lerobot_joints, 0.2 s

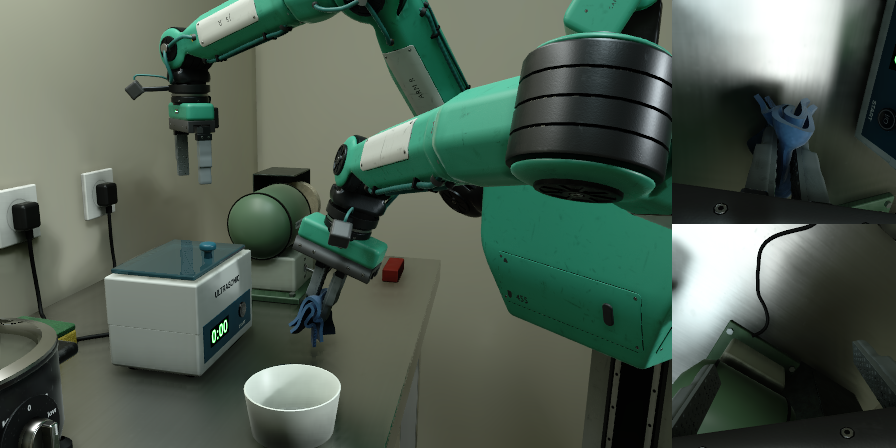R joints 140 -11 118 98 42 74 113, 492 -518 204, 0 0 -100, 0 -100 0, 110. L joints 109 2 -99 108 -91 67 -33, 440 -163 57, 22 -24 -94, 59 -74 33, 11. Torso joints 544. Camera 820 517 351, -50 -84 -22, -86 51 1
{"right_j1.pos": 139.8, "right_j2.pos": -11.0, "right_j3.pos": 117.9, "right_j4.pos": 97.6, "right_j5.pos": 41.6, "right_j6.pos": 74.3, "right_j7.pos": 113.1, "right_grip.pos": 100, "left_j1.pos": 109.2, "left_j2.pos": 2.4, "left_j3.pos": -98.6, "left_j4.pos": 108.3, "left_j5.pos": -91.3, "left_j6.pos": 66.6, "left_j7.pos": -32.8, "left_grip.pos": 10, "t1.pos": 544.4}

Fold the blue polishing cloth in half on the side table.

{"right_j1.pos": 139.8, "right_j2.pos": -10.9, "right_j3.pos": 117.9, "right_j4.pos": 97.5, "right_j5.pos": 41.6, "right_j6.pos": 74.2, "right_j7.pos": 113.1, "right_grip.pos": 100, "left_j1.pos": 109.7, "left_j2.pos": 3.6, "left_j3.pos": -100.9, "left_j4.pos": 117.5, "left_j5.pos": -112.5, "left_j6.pos": 60.8, "left_j7.pos": -14.1, "left_grip.pos": 6, "t1.pos": 544.3}
